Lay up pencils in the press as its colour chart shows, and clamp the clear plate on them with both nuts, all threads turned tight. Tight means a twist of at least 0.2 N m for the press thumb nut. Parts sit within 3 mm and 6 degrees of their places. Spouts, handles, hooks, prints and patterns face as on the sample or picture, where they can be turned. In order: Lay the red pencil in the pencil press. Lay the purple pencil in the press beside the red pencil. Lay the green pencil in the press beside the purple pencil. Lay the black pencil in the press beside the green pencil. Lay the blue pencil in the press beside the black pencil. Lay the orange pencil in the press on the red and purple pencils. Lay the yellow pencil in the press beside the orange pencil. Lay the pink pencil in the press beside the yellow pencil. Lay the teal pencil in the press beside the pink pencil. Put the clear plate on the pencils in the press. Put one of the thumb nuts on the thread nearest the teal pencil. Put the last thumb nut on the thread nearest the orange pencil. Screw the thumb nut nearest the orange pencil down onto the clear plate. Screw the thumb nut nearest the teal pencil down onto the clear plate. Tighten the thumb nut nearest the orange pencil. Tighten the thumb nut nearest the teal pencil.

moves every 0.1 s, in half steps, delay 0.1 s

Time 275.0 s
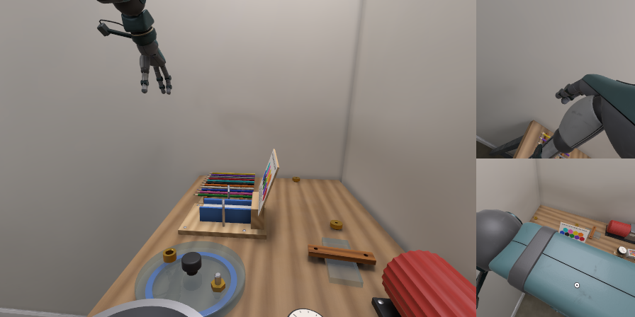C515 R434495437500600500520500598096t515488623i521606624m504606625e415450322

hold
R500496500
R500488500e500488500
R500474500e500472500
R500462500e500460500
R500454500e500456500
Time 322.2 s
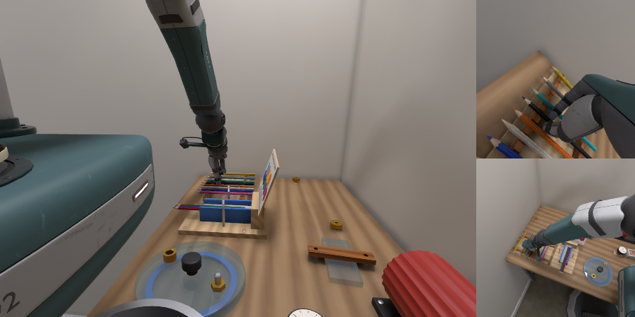C515 R481569436507599493510507599000t515537624i516557625m506544574e466450352

Rt500503499m500500497
hold
hold
R500490500
R500480500
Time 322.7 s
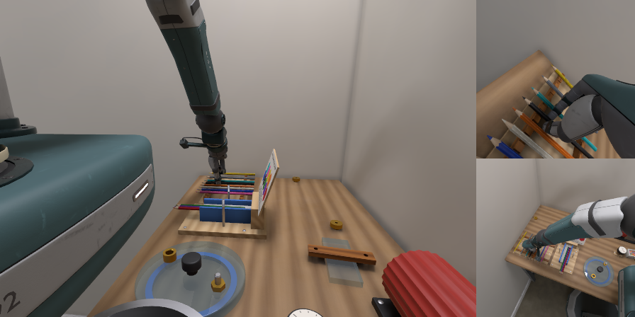C515 R481569436507599492510507599000t515537624i517556625m506544571e466450352

R500474500
R499470498
R499458498
R497450492498500501500
R495450475494502502500
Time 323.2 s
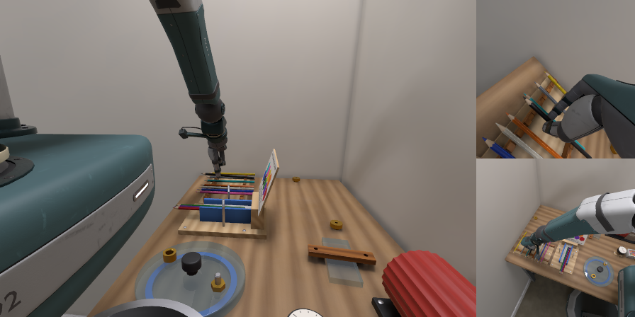C515 R481560436507599492510507599000t515537624i517556625m506544571e466445350

R492458452485502503500
R488464429479500505500
R485470411475500505500
R483472405473500506500
R483474405473500506500
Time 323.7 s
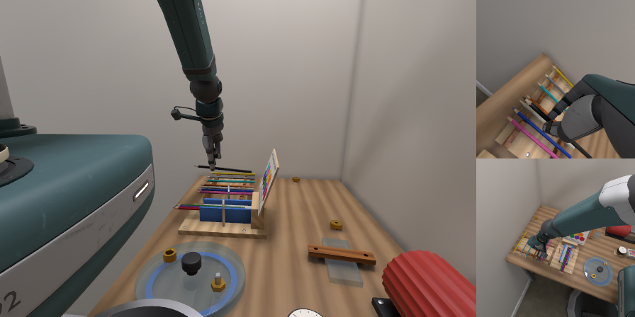C515 R478550419503597477510523597000t515537624i517556625m506544571e464432342

R483482408470500506500
R483490412468502507500
R487500424471502508500
R489510435475502505500
R491522448481500504500
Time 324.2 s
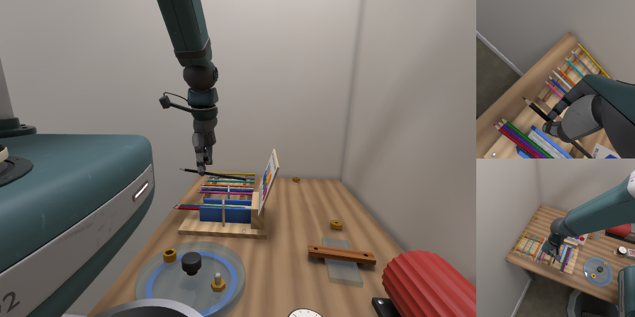C515 R474547395498589454509546588000t515537624i517556625m506544571e463423334

R493530461488500503500
R495522479
hold
Rt502503499
hold
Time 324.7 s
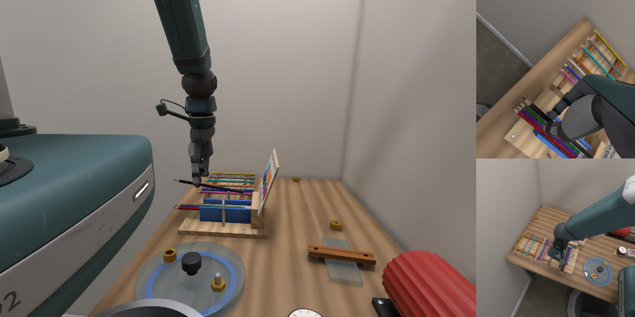C515 R472551388496585447508553585000t515537624i517556625m506544571e463424335

R500502500
R502518499
R502532499
R503538498
R502536499500500500500
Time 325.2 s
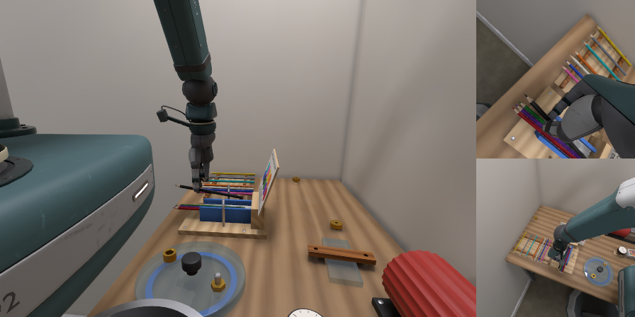C515 R473556388496585447508553585000t516537624i517556625m506544571e464426337

R501530497
R500522500500502500500
R502518499500506500500
R502514499500508500500
R501510497t500503500
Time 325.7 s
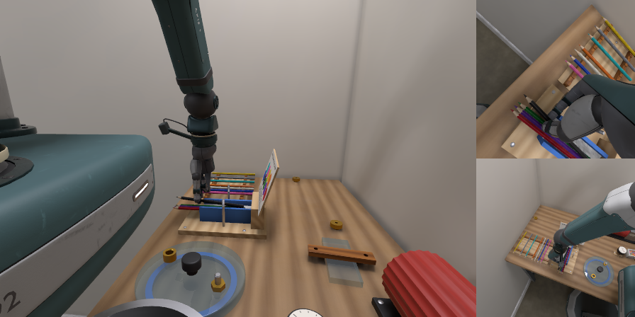C515 R473563388495585447510553584000t516537624i517556625m506544571e465431340

hold
R500500500
hold
Rt500502499
Rt500501500i500499500
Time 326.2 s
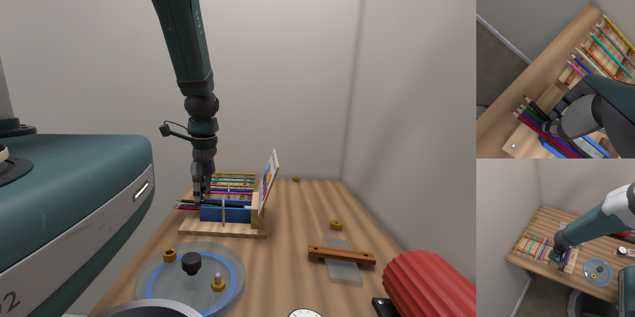C515 R473564388494585447511553584000t516537625i517556625m506544571e465432341

Rt500499500i500501500
Rt500497500i500503500
Rt500496500i500504500
Rt500497500
Ri499501500m500500502
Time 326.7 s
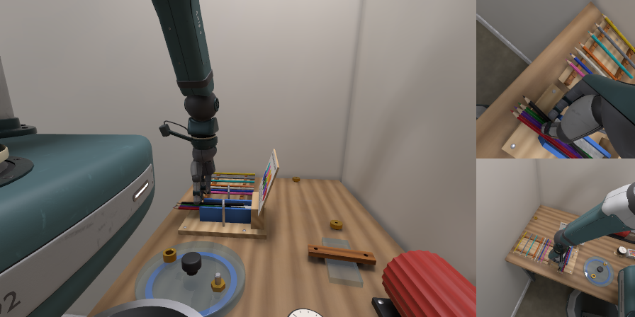C515 R473563388494585447511553584003t516534625i517559625m506544571e465432341

Ri499500500
R500498500m500500502
R499488503m500500502
R500478507502500499500
R502466511511498498500
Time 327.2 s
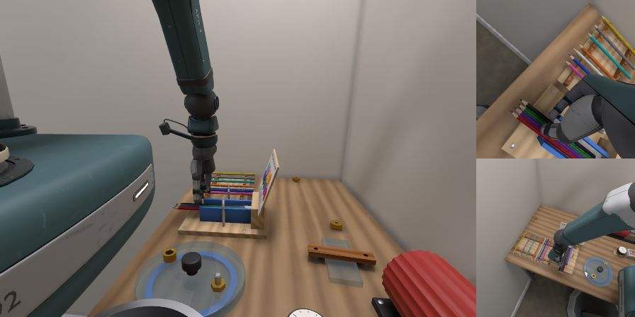C515 R473562389494585447511553584004t516533625i516560625m506544573e465431341

R503460515518494495500t499500500
R501458516523492494500
R501462516520494494500
R501476509512496497500
hold
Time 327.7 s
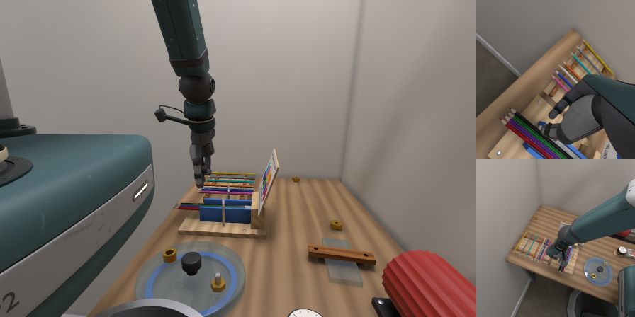C515 R474552393500592461509539592004t515533625i516560625m506544574e463424334

hold
hold
R504504524509500499500t500504499i500497499
R508508548517500496500t501510498i501492498m500500498
R509510566524500496500t500505499i500497499m499500500
R510514575527498494500t501508498i501494498m500500498
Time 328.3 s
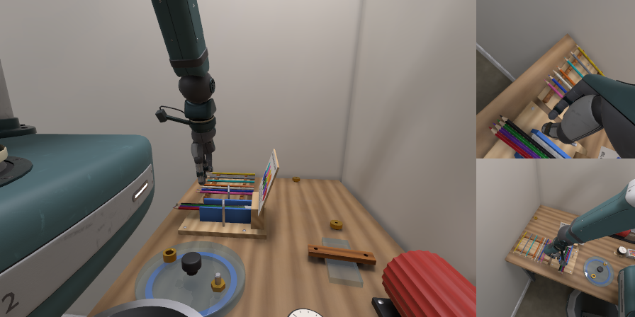C515 R475553398502594467509532594000t515537624i516557625m506544574e463424335

R514524577529498492500t500499500i500501501m500500501
R518536572527500494500t500504498i500497499m500500499
R519538560521500495500t499495501i499503501m500500502
R515534543514500495500
R507520522508500497500
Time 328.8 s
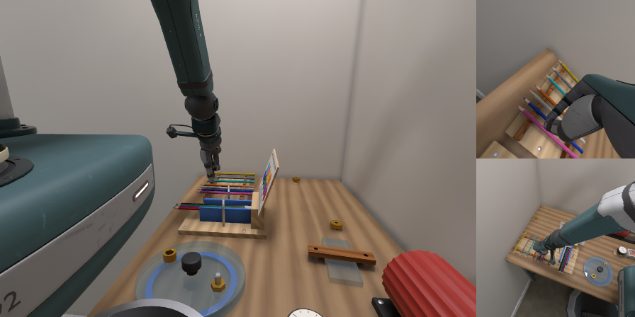C515 R479560418507599489510511599000t515540623i516554624m506544573e465434343

Rt500498501
hold
hold
R500512500
R500524500
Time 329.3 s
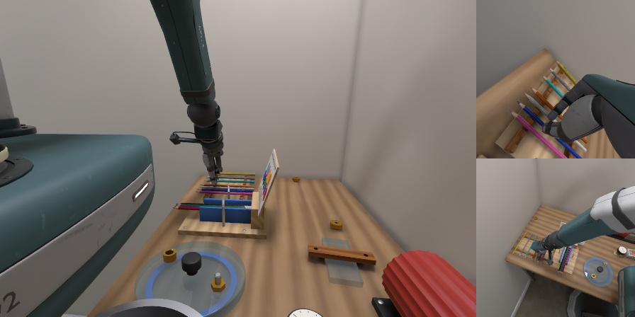C515 R480563421508599492509507599000t515536625i516557625m506544575e466437345

R500526500
R500518500
R502512499
R501510497
R499506498
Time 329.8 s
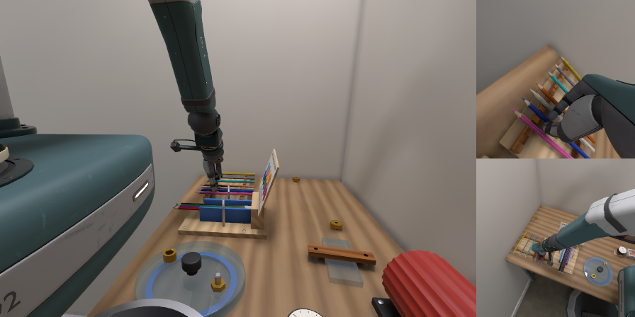C515 R480568421508599492509507599000t515536625i516557625m506544575e466440347

R499504498
Ri500500501
hold
Rt501499500
Rt501502500i501497499m500500499
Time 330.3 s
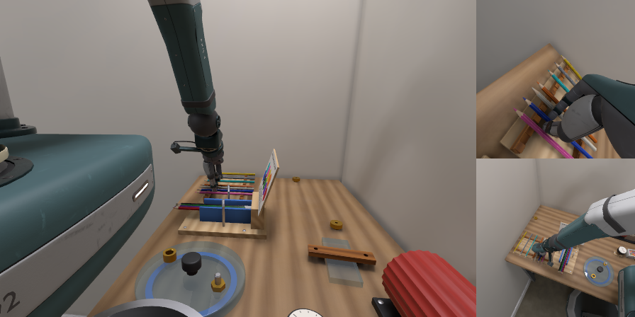C515 R480569421508599492510507599000t515537624i516558626m506544575e466441348

Rm500500497
hold
Rt500502499i500498499m500500497
hold
hold
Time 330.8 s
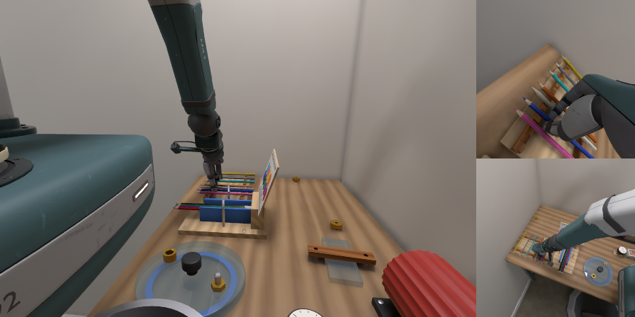C515 R480569421508599492510507599000t515537624i516557625m506544572e466441348

hold
R500490500
R500478500
R499468498496500501500
R499460498491500501500
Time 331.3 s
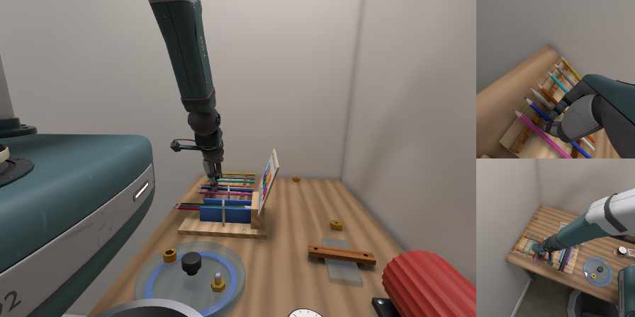C515 R480567421508599492509507599000t515537624i516557625m506544571e466440347

R496444498485500503500
R495434493479500505500
R493436483476502507500
R491446470476502507500
R487464441473502506500
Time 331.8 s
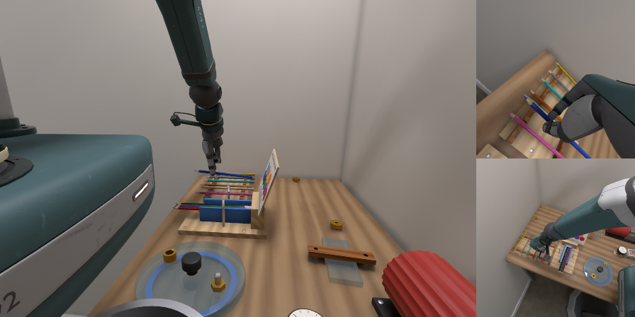C515 R479553418504597478509522597000t515537624i516557625m506544571e464432341

R482480413468500507500
R480490400468502507500
R481500404470502506500
R485518425477502506500
R489532452483500504500
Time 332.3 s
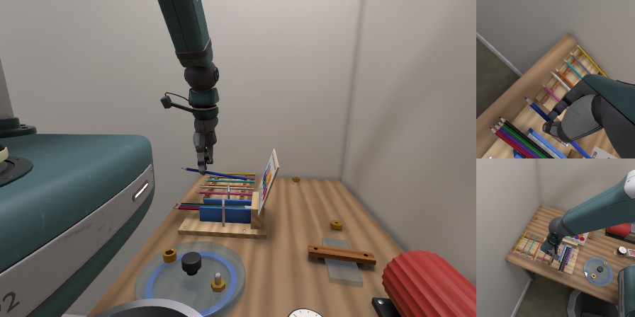C515 R474547396498589454509546588000t515537624i516557625m506544571e463424334

R494526477
hold
R501502497
hold
hold
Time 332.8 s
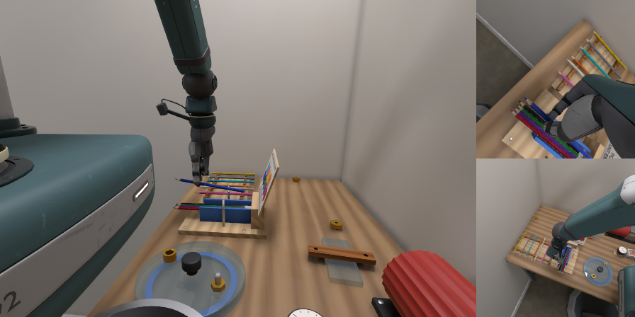C515 R472551390497585448508553585000t515537624i516557625m506544571e463425335

hold
R500516500
R503534501500498500500
R503540501500496500500
R503538501
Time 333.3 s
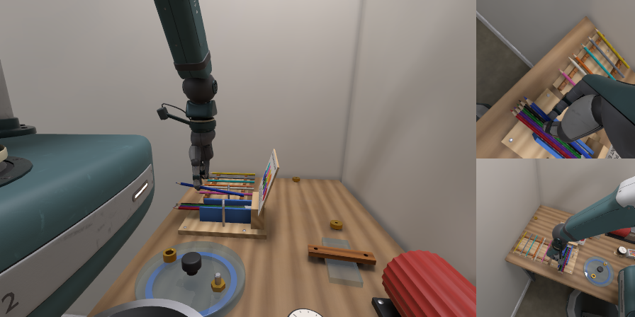C515 R473555390497585447507553585000t515537624i516557625m506544571e464427337

R502528499
R501522497
R500518500500504500500
R500516500500508500500
R502510499
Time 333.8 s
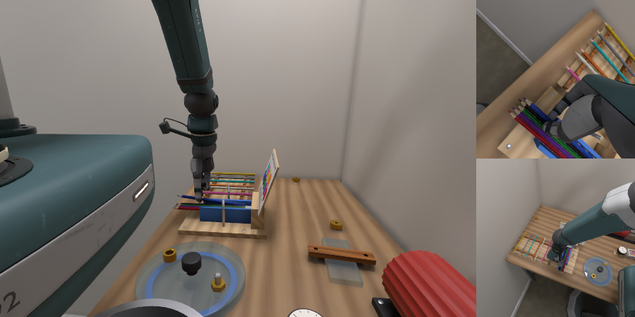C515 R473562390497585447507553585000t515537624i516557625m506544571e465432341

R502502499500502500500
hold
hold
Ri500499500
Rt500501500
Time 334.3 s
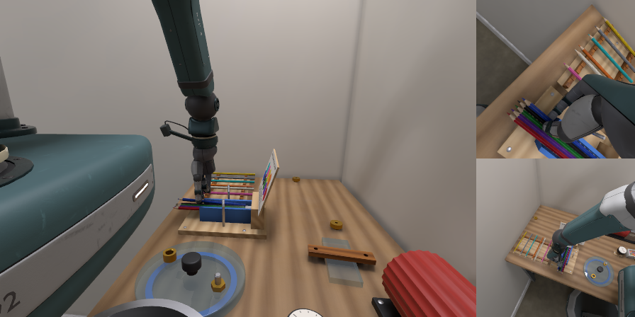C515 R473564390495585447509553584000t515537624i516557625m506544571e465432342

Rt500499500i500501500
Rt500497500i500503500
hold
hold
Rt500499500m500500502
